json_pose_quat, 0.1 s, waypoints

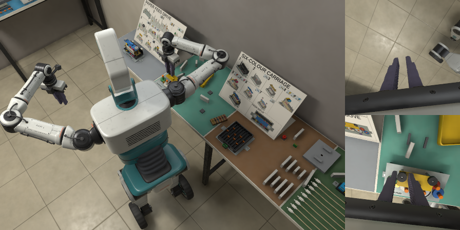R 353 -375 897, 0 0 -100, -98 -21 0, 30. L 470 261 937, 0 0 -100, -69 -72 0, 19. Base. Camera -701 169 2150, 51 -26 -82, -52 -85 -6
{"right": {"position": [0.353, -0.375, 0.897], "rotation": [0.001, -0.776, 0.630, -0.001], "gripper": 0.030}, "left": {"position": [0.470, 0.261, 0.937], "rotation": [0.000, -0.928, 0.373, 0.001], "gripper": 0.019}, "base": [0.000, 0.000, 0.000]}

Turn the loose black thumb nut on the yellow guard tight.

{"right": {"position": [0.354, -0.375, 0.898], "rotation": [0.001, -0.853, 0.523, -0.001]}, "left": {"position": [0.469, 0.261, 0.937], "rotation": [-0.002, -0.930, 0.369, -0.001]}, "base": [0.000, 0.000, 0.001]}
